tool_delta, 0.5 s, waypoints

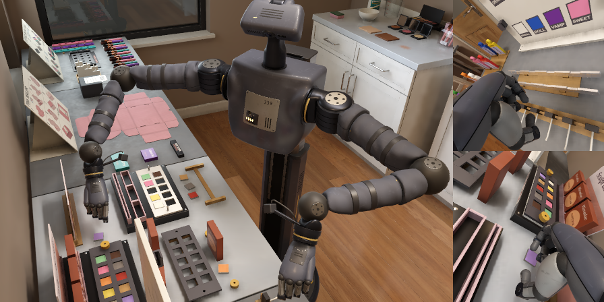R -395 964 1020, 1 100 0, 27 0 -96, 21, tips 16 22 106, 17 72 107, 6 44 74, -10 40 66, -22 39 60. L 158 855 646, 0 100 0, 41 0 91, 10, tips 17 -29 106, 17 -65 108, 6 -44 74, -10 -40 66, -22 -39 59. Base. Camera 1019, 1 56 83, 100 -1 0

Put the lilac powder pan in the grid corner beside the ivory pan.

R464539538499499504501t500500500i500500500m500500499r500500500l501500499 L500500500500500500499t500500500i500500500m500500500r500500500l501500500 B500500500
